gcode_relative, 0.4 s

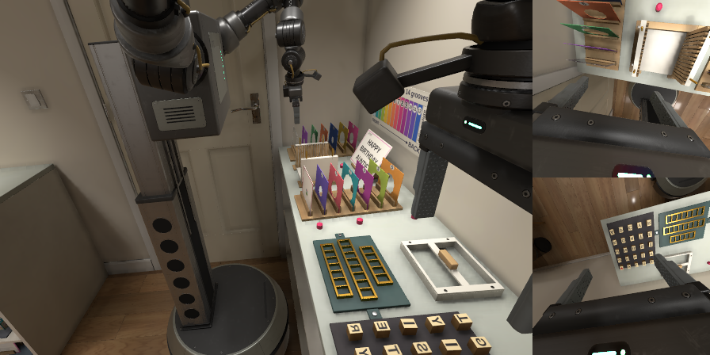R 395 -653 348, 0 0 -100, 0 100 0, 110. L 380 227 238, 5 22 -97, -11 -97 -22, 110. Base. Camera 235 -813 515, 0 88 -47, 100 -4 -8

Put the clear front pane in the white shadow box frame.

T2 G91 G1 X4.6 Y32.8 Z-10.0 A-0.5 B-8.1 C32.6 S110.0
